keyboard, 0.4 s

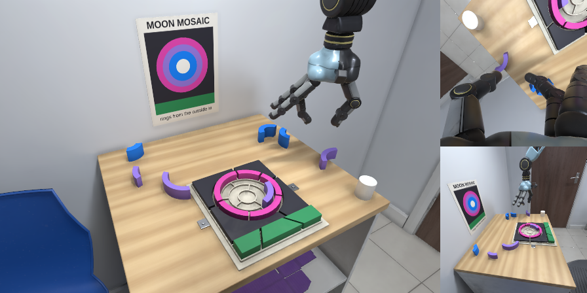R 261 318 622, 1 100 0, -98 1 22, 47, tips 0 -36 175, 30 122 159, 0 34 178, -30 122 159. Base. Camera 470, 0 55 84, 100 1 0

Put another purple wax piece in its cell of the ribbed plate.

> z26 thumb 0 -19 5 middle 0 19 4
